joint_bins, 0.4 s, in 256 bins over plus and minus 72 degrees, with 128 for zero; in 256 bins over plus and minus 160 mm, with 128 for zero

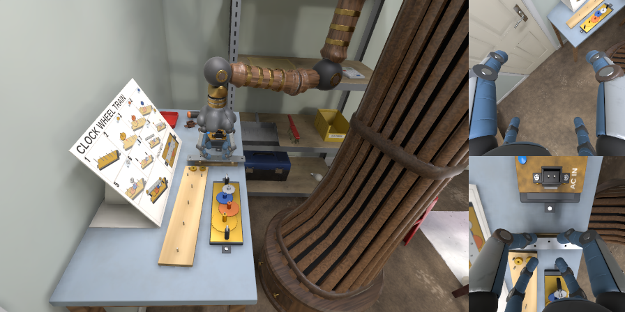R joints 22 -3 -24 104 -1 -101 -115, 511 -213 61, 0 0 -100, -45 90 1, 62, tips 0 -41 179, 41 0 179, 0 41 179, -40 0 179. L joints 101 50 -46 132 83 -115 86, 427 566 582, 49 -16 -86, -27 -96 2, 195, tips 0 110 179, 110 0 179, 0 -110 179, -110 0 179. Torso joints 575. Camera 720 447 575, -31 -73 -61, -94 35 6

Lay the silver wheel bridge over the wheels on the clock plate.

128 128 128 126 128 130 127 81 128 128 128 128 128 128 128 128 128 128 128 128 128 128 128 128 128 128 128 255 128 128 128 128 128 128 128 128 128 128 128 128 128
